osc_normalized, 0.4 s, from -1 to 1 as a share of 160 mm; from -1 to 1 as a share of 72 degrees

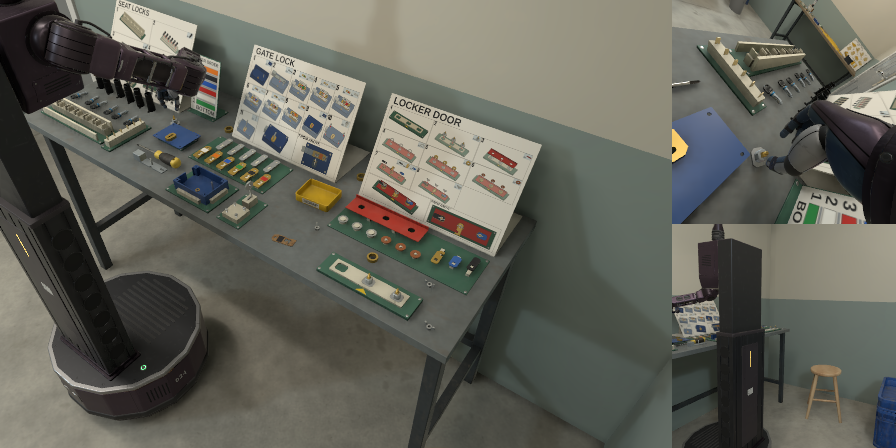R 460 96 869, 0 0 -100, -25 97 0, 19, tips 13 18 105, 13 62 106, 5 37 62, -9 34 55, -18 33 50. Base. Camera -493 -1266 1803, 59 43 -68, 58 -81 0

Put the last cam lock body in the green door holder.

[-0.001, 0.001, -0.094, -0.001, 0.002, 0.003, 0.53, 0.000, 0.000, 0.000, 0.000, 0.000, 0.000, 0.000, 0.000, 0.000, 0.000, 0.000, 0.000, 0.000, 0.000, 0.000, 0.000, 0.000, 0.000]
